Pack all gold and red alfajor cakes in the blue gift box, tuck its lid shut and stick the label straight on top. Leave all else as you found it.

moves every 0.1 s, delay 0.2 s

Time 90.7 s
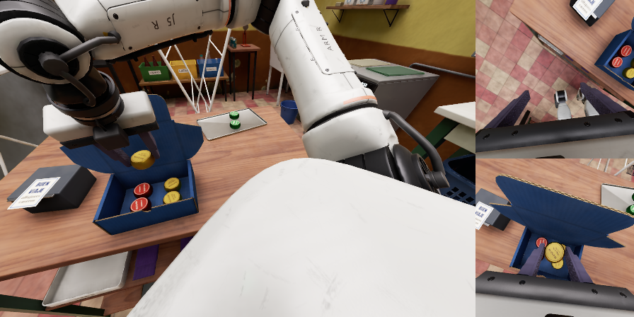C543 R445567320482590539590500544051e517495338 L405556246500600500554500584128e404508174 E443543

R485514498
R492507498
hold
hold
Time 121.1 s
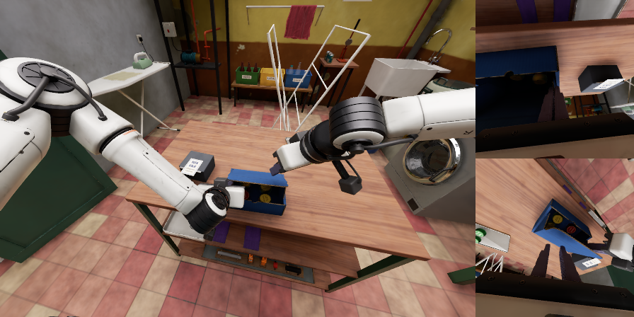C543 R533588330482587546407500463024e611506271 L497615341512562578401504512002e435523306 E506543

R498516490
R499515493
R500513495
R500510496
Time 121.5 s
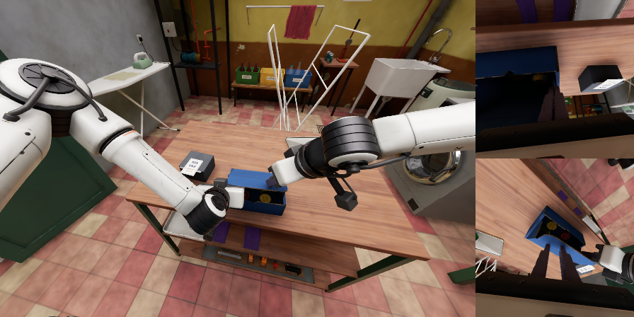C543 R531594325481588544408500461024e609506273 L497615341512561578401504512002e435523306 E506543

hold
L500500500497499500500
hold
R502505498
R502501502
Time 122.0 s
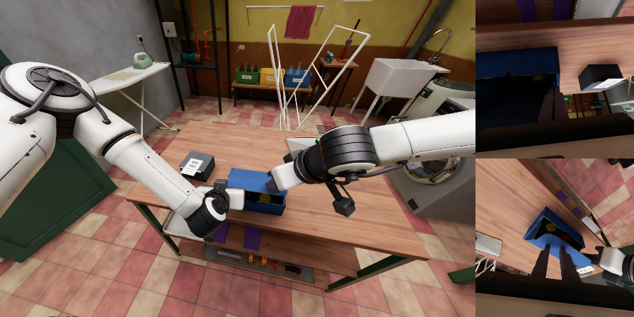C543 R530596324481587545408500461023e610508273 L497615341513559579401504513002e436524307 E506543

R502496507
R503487515
R504481521500500500540
R502485526499498504540
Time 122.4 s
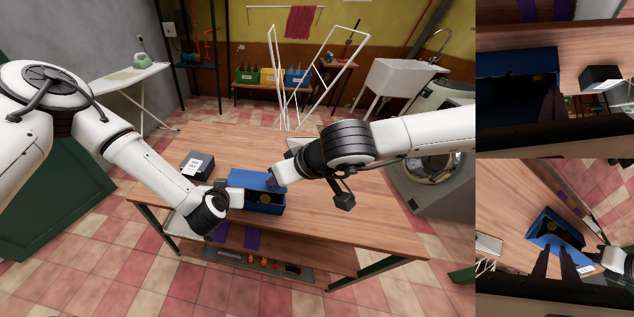C543 R531594326481588544408500461024e610507273 L497615341512561578401505512002e435524306 E506543

R498495527496496509540e506510500
R496507525495495512540
R494516522495495514540
R493520520494494515531
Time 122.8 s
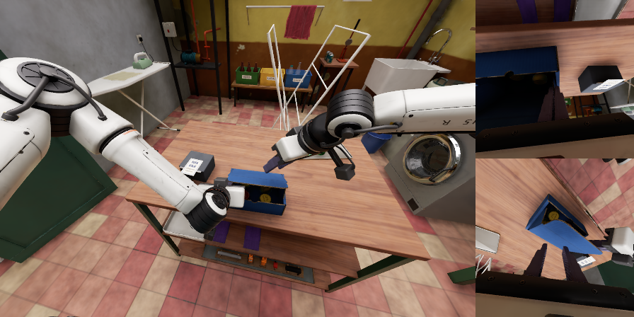C543 R531589337472587539410490458049e611508272 L497615341512562577401505512002e435523306 E506543

R493519520495494515500
R494519519495494514500
R494519519495494514500
R493519519495494515500
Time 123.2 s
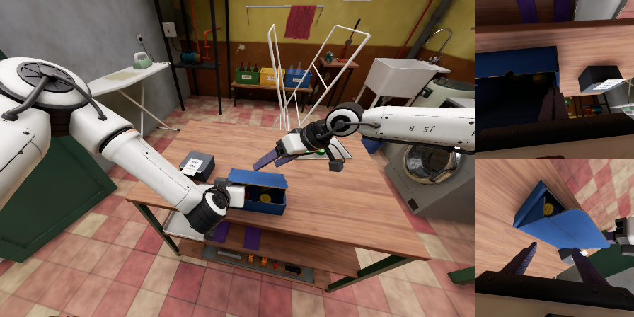C543 R528598346449582528419466452091e614523276 L497615341512562577401505512002e435523306 E506543

R493519519495494514500
R494518518495494513500
R495517515496495512500
R497518508497497508500
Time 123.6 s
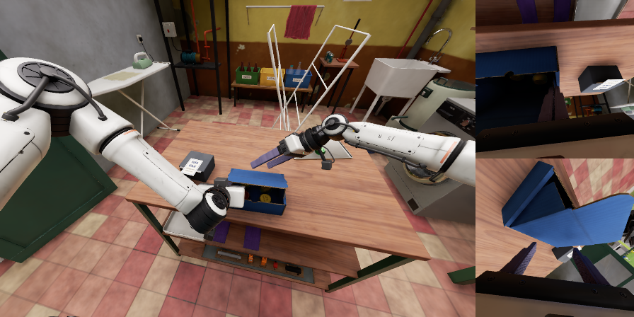C543 R525606355431570515434445449091e610542280 L497615341512562578401504512002e435523306 E506543

R498518503499499504500
R499515500
R500511498500500500500
R500507498
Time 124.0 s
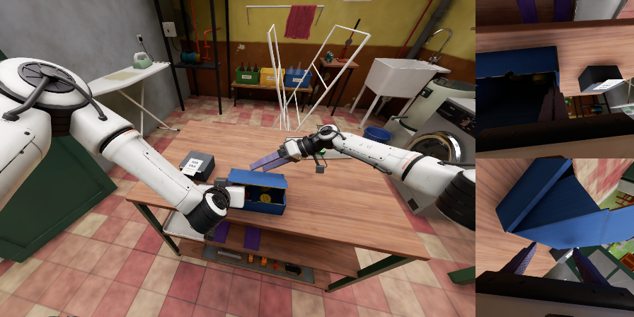C543 R523614357423563508443436449091e601554283 L497615341512562578401504512002e435523306 E506543

hold
hold
hold
L500500501501500500522
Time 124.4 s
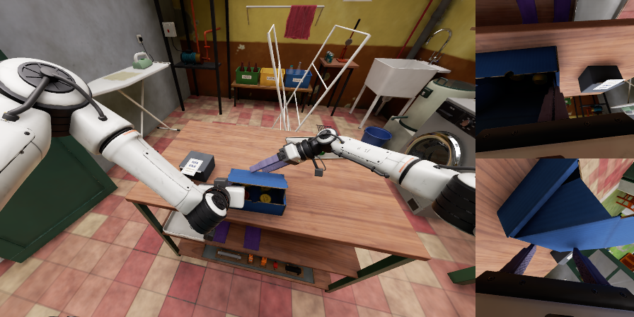C543 R523617357423563509442436449091e601556283 L497615341512562578401504512002e435523306 E506543

hold
hold
hold
hold
hold
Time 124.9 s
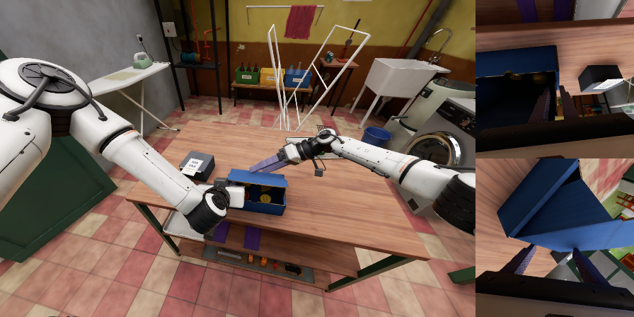C543 R523617357423563509442436449091e601555283 L497614341512561578401504512024e435523306 E506543

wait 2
L499496495
L498492489
L497486483
L496483479
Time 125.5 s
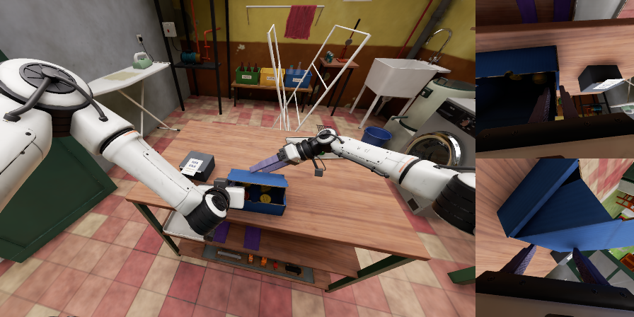C543 R523617357423563509442436449091e601556283 L497614340512561578401504512024e435523306 E506543

L496485482e499489498
L495490488e500491498
L493495494
R500500500 L490498497500500500496
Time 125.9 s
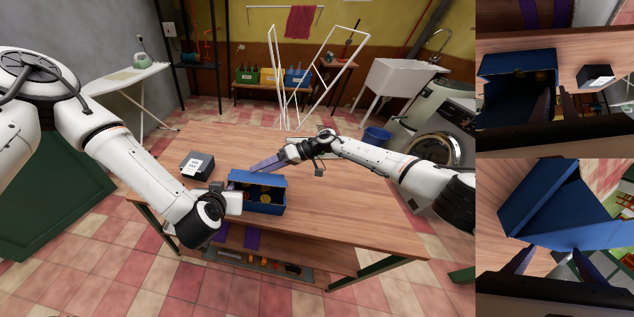C543 R523617357423563508443436449091e601556283 L495608332512561578401505512024e434519305 E506543

L484500500
L478499503499500500500
L474489508498500499500e455497486
L475477511498501499500e438500478
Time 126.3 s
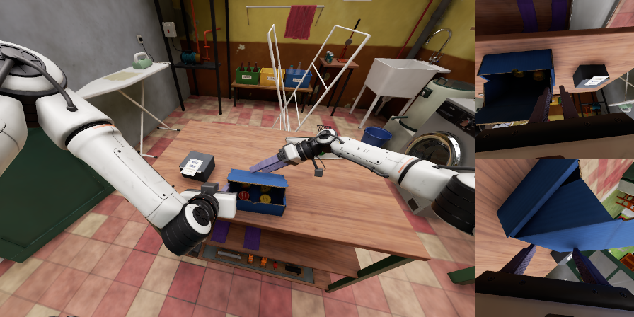C543 R523617357423563508443436449091e601556283 L490606331512561578401505512024e430518304 E506543

L488465509497502499496e448496476
L503456506496502500500e474481480
L517454500495501502496e500468489
L525457495495501502500e517465494
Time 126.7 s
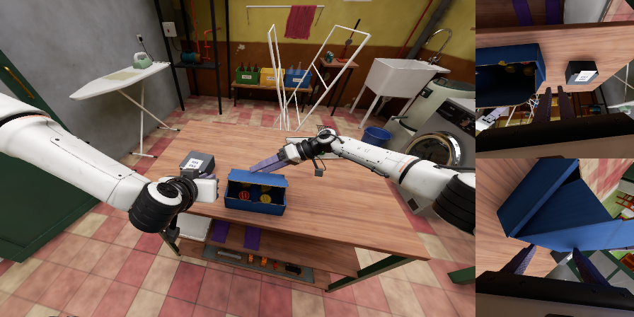C543 R523617357423563508442436449091e601555283 L482596335515564576401507514016e408516296 E506543

L531467489495501502497
L535479486495500503500
L538492484496500503497
L538502482497500502500e546492510
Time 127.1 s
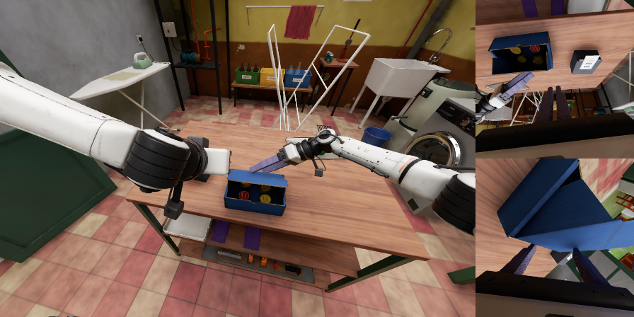C543 R523617357423563508443436449091e601556283 L491578333514570570401505515008e413502293 E506543

L536510482497500501500e546497509
L535513482498500501500e545502508
L533514483498500502500e544505506
L531514484498501502500e539506503
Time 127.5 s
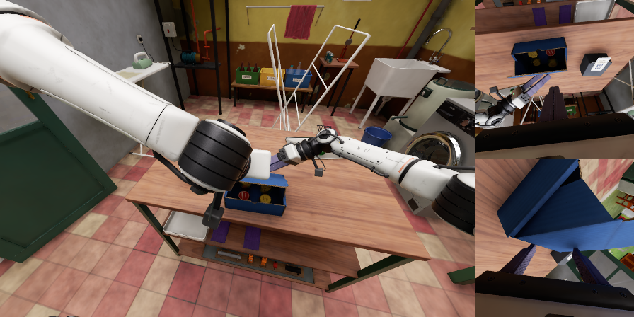C543 R523617357423563508443436449091e601556283 L508578325511574566401502515000e433498297 E506543

L523510488
L514506492499500500500
L506503496
hold
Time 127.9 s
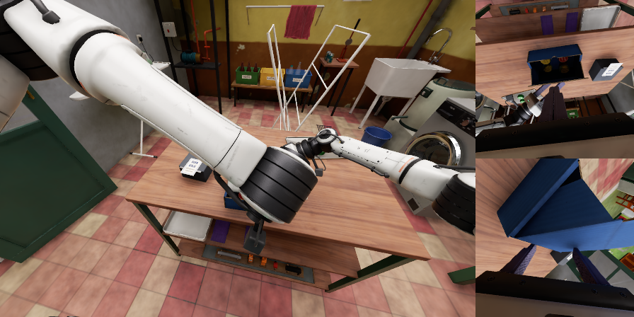C543 R523616357423563508443436449091e601555283 L521583318509576564401500515000e451501299 E506543

hold
hold
hold
R500500501 L500505502
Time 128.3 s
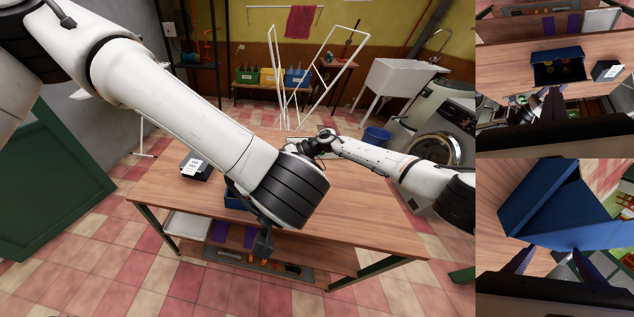C543 R523616357423563508443436449091e601555283 L523584317509576564401500515000e453501299 E506543

R500500502 L500511504
R500500502500501500500 L501513505500501500500
L501512505
L500510504
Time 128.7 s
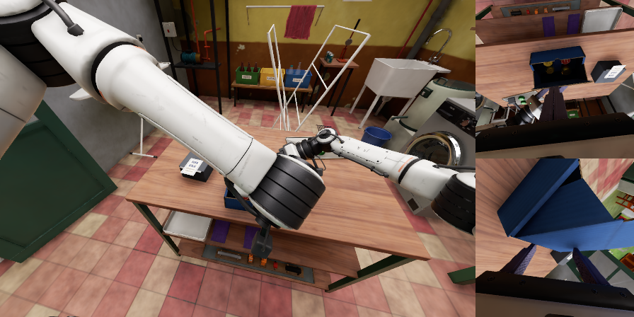C543 R523616357423563508443436449091e601555283 L523586318509576564401500515000e453503299 E506543

L500508503
L500507501501500500500
L500508501502500500500
L499510499504500499500
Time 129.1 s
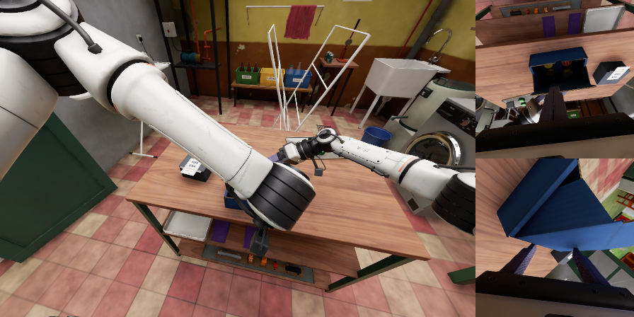C543 R523616358423563509442436450091e601555283 L523591320510576564401500516000e454505301 E506543

L499512498506500499500
L499514499507500499500
L499515500507500499500e517509500
L499518502506499499500e518511500
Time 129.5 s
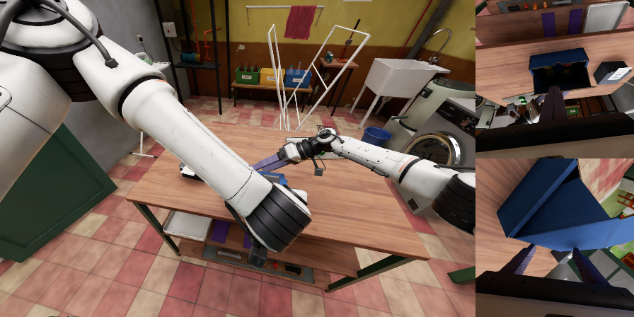C543 R523616358423563510442436449091e601555283 L523594318511572568401500516000e458507301 E506543

L500520504505499499500e516514501
L500522507504500499500e513516501
L500522510503500499500
L500521511502499500500
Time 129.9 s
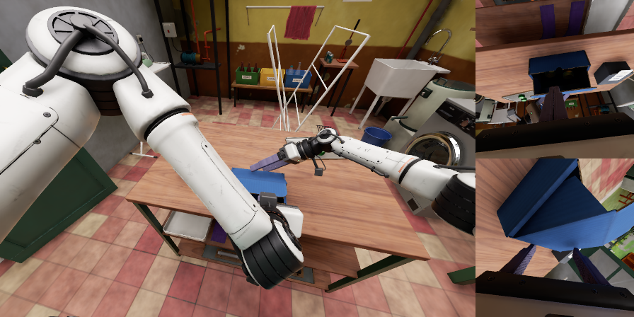C543 R524617359423563511441437449092e601556283 L523601317512565575401500516000e465512301 E506543

L501520511
L502518513499500500500
L501516514495500501500
R498503497 L501513513490500502500
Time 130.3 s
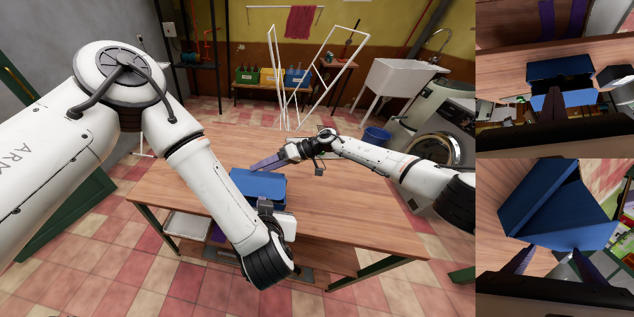C543 R524616358423563510442437449091e601555283 L523610320512563577401500515000e469519302 E506543

R498504497 L501510510487500502500
R498506497 L500508508485499502500e483493503
R499506498 L500506505483499503500
R499506498 L500504504484500503500
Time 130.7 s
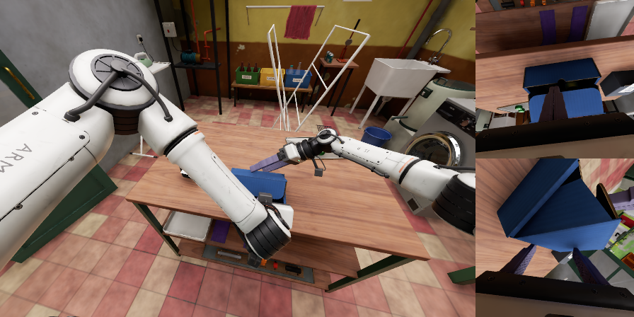C543 R523617358423563510442437449091e601556283 L524616324511573568401500516000e463520304 E506543

R499507498 L501502505486500502500
R499507498 L501501504489500501500
R499507497 L501501502493500500500
hold
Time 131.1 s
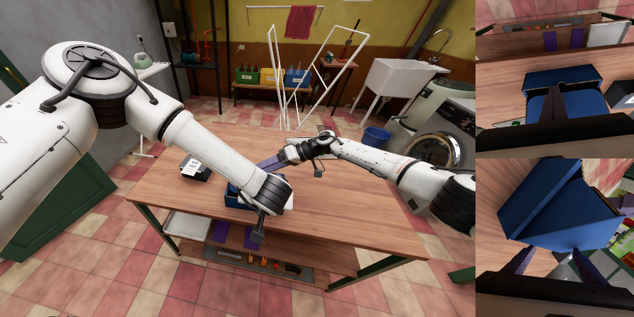C543 R523618358423562510442436449091e600557283 L524618326507587549401499515000e457519305 E506543

R500505497 L500500502
hold
hold
R500507497 L500501502
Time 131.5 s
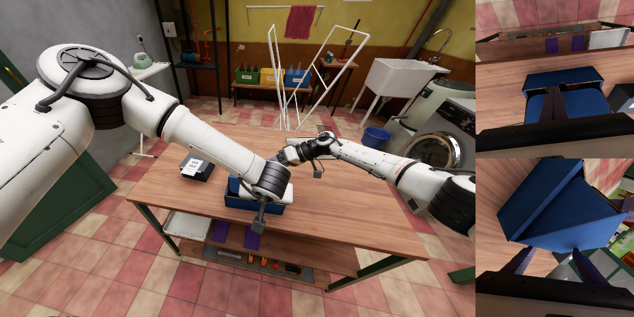C543 R523619358422562510442436450091e600557283 L524618326507590543401500515000e455519305 E506543

R500510497 L500503502
R500512497 L500504502
R499512497 L500504501
R499512497
